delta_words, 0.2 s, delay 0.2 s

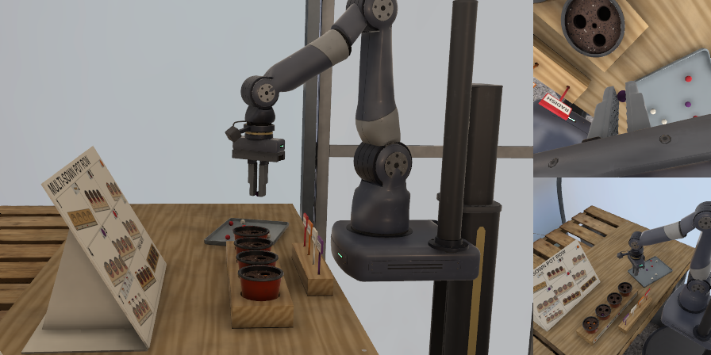R -15 291 1446, -1 100 1, -91 -1 41, 11. Base. Camera 447, 0 18 98, 100 -2 0

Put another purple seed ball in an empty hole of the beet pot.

R right 4 up 3 near 102 tipnear 1 close 3 B500500500
